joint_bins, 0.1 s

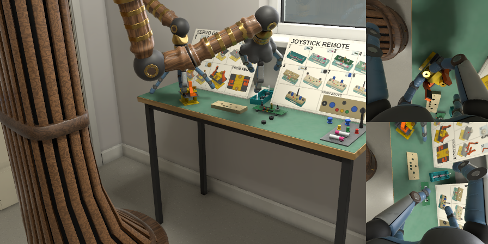R joints -33 12 66 109 31 -108 15, 622 -306 198, 38 51 -77, 80 -60 0, 75, tips 0 0 179, 95 1 179, 0 95 179, -94 0 179. L joints 24 71 -123 94 66 -61 -43, 561 41 56, -1 1 -100, 56 83 0, 24, tips 0 22 162, 138 0 164, 0 -22 163, -137 0 165. Torso joints 490. Base. Camera -637 -1315 629, 61 70 -37, 74 -67 -6

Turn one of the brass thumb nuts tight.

127 127 128 128 129 129 127 97 128 128 128 128 128 128 128 128 128 128 128 128 128 128 128 128 128 128 128 32 128 127 128 129 128 127 128 129 128 127 128 127 128 128 128 128
